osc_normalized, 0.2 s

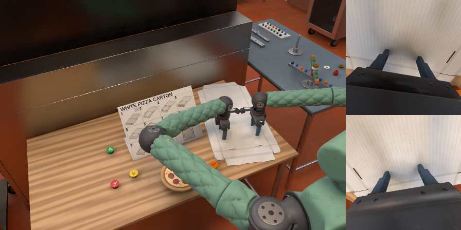R 772 -68 835, 0 0 -100, 99 -11 0, 75. L 793 121 835, 0 0 -100, -99 11 0, 75. Base. Camera -331 587 2023, 75 -12 -65, -22 -97 -6

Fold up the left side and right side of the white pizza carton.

[-0.004, 0.003, -0.001, 0.000, 0.000, 0.000, -0.36, -0.002, 0.000, 0.000, 0.000, 0.000, 0.000, -0.36, 0.000, 0.000, 0.000]
